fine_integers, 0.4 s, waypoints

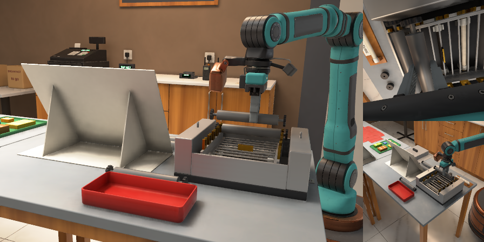R 706 17 123, 0 0 -100, 87 49 0, 27. Camera 1440 533 296, -65 -73 -21, -75 67 3
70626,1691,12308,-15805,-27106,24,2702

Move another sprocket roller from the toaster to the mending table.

70403,-15495,11998,-15928,-27072,27,2
